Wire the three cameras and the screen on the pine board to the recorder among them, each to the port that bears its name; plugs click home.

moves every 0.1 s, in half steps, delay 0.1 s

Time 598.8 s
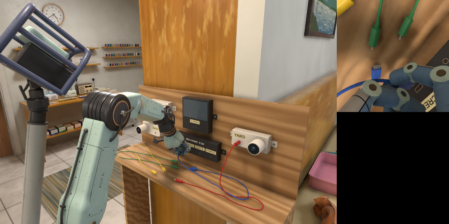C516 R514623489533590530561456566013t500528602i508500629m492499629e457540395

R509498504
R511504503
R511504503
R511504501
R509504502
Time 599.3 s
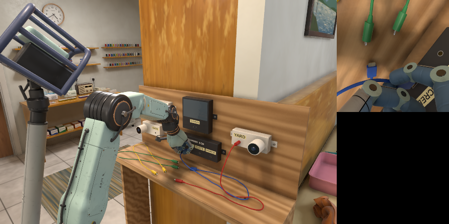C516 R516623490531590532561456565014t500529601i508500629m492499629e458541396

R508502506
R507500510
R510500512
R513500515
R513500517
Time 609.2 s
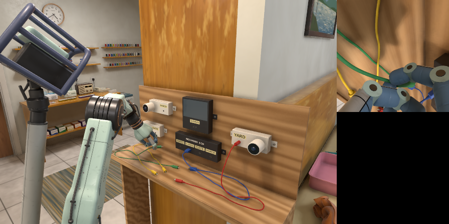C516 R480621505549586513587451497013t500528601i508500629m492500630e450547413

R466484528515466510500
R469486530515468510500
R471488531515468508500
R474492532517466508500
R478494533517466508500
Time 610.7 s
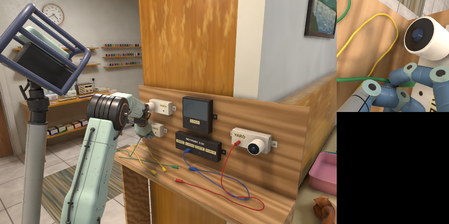C516 R466616532500577564578460548013t500529601i508500629m492500630e454545408

hold
hold
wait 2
R498502499
hold
hold
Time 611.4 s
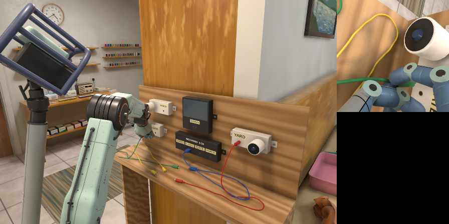C516 R466616532500577564578460548013t500529601i508500629m492500630e454545408

hold
R510496499498500501500
R518492499
R523492500
R521492500500502500500
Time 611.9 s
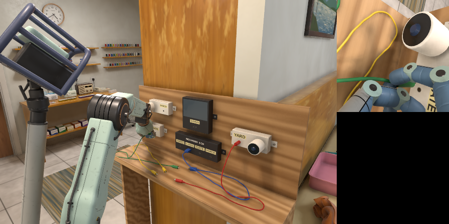C516 R468615531499577564578461549013t500528601i508500629m492500630e455545408

R518498503
R512504505
R509506504
R509506504
R507506504
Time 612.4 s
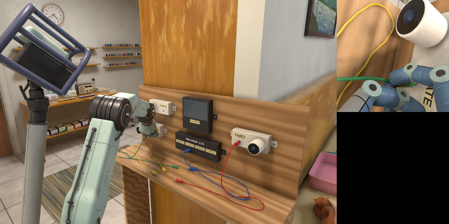C516 R472615532500577564578461548013t500529601i508500629m492500630e456546409

R507506504
R508502506
R508498508
R510498512
R513500515
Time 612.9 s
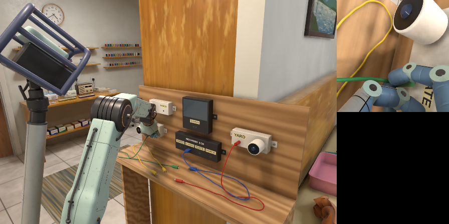C516 R474616533500577564578460548014t500528601i508498628m492499628e456547410

R515500517
R516500518
R518500518
R520500519500500500500
R518502518t500500501
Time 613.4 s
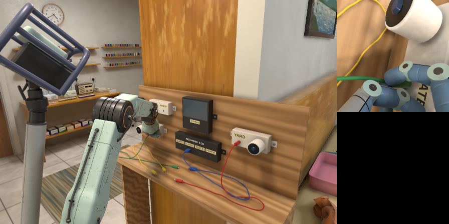C516 R476616536500577563578461548017t500529601i508493625m491493625e457548413

hold
hold
R506502507
R499502498
R494502493
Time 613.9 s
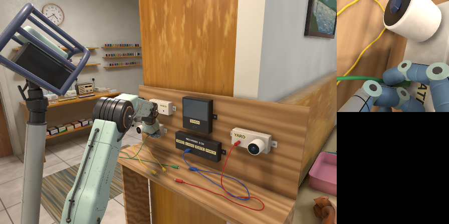C516 R476616536500577564578460548017t500528602i508492625m492493625e457549413

R493502491
R494500493
R496500495
R497500497
hold
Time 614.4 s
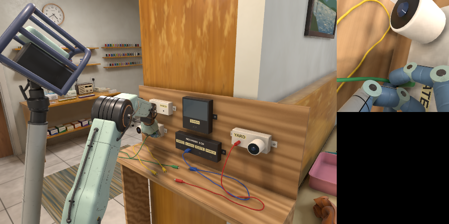C516 R474616534500577563578461548014t500529602i508499629m492500629e457547411

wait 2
Ri512507504m488507504
Ri516511510m484511510
Rt500500499i515513510m485512510
Ri516513508m484512508
Ri505505505m495505505
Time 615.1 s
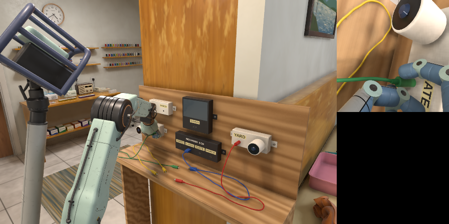C516 R474616534500577563578461548032t500528602i520509637m480509637e456547411

Ri499500504m501500504
Ri495497504m505497504
Rt500500501i496498503m504498503
Ri499500503m501500503
hold
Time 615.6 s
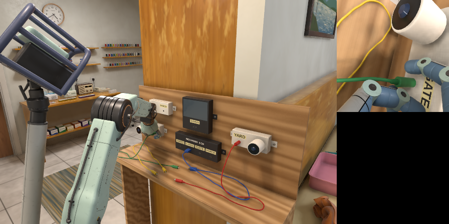C516 R474616534500577563578461548038t500529601i523513644m477513644e457547411

Ri500500502m500501502
Ri500500501m500500501
R499498496t500489512i509505496m491505496
R493490477t500463528i505503486m496502486
R488480458498504501500t500455528
R493480452494518502500i498499491m502499491
R500486456490530503500i493496497m506496497
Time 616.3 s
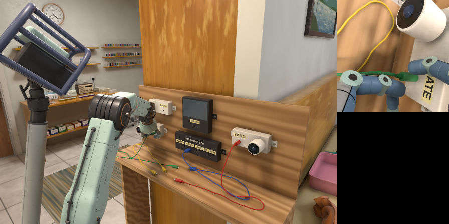C516 R473614529500578563579461547025t500499627i527515635m474515636e456544406

R508492462488536501500t500488501i489494499m511494499
R511494464488536501500
R513496465488538503500t500501500i496497500m505498500
R514498467487538504500t500504500i499499499m501499499
R514500469487538504500t500511496i491495494m509495494
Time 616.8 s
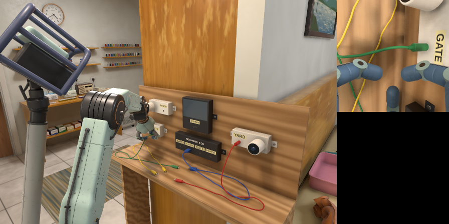C516 R475611518517583553591466524025t500477632i517510632m484510632e453541400

R512500470488536503500t500501499i497498498m503498498
R512500470488536501500t500506496i488494493m512493493
R515502471488538501500t500497503i503502504m496502504
R515506471487538504500m495503504
R515506473487536504500
